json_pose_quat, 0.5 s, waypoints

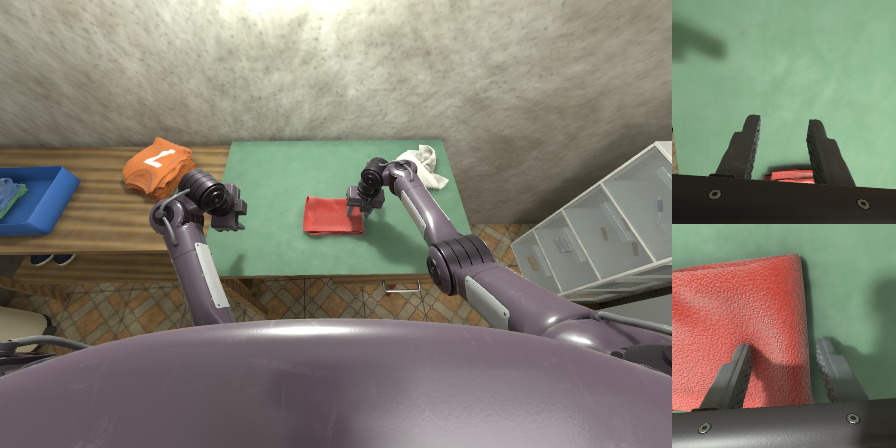R 580 -75 29, 0 17 -99, 0 -99 -17, 52. L 487 269 152, 25 0 -97, 97 3 25, 38. Base. Head 0 60. Camera 123 0 759, 50 0 -87, 0 -100 0
{"right": {"position": [0.580, -0.075, 0.029], "rotation": [0.083, -0.997, 0.000, 0.002], "gripper": 0.052}, "left": {"position": [0.487, 0.269, 0.152], "rotation": [0.093, 0.691, 0.712, 0.088], "gripper": 0.038}, "base": [0.000, 0.000, 0.000], "head": [-0.001, 1.048]}

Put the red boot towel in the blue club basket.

{"right": {"position": [0.580, -0.073, 0.027], "rotation": [0.083, -0.997, -0.001, 0.002]}, "head": [0.000, 1.047]}
